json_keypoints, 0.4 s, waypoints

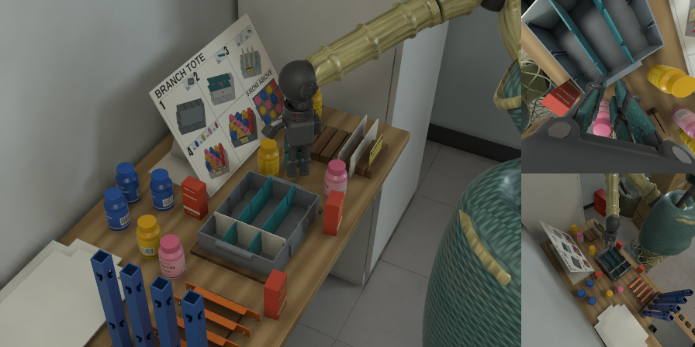R 559 184 128, -2 1 -100, 95 -30 -2, 17. Base. Camera -461 813 1187, 66 -34 -67, -47 -88 -1
{"arm": {"points": [561.4, 183.0, 248.2, 541.2, 189.2, 128.6, 576.5, 178.1, 127.8]}, "base": [0.0, 0.0, 0.000]}

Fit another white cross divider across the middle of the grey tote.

{"arm": {"points": [608.4, 66.1, 262.9, 588.1, 63.8, 143.2, 624.7, 69.4, 142.6]}}
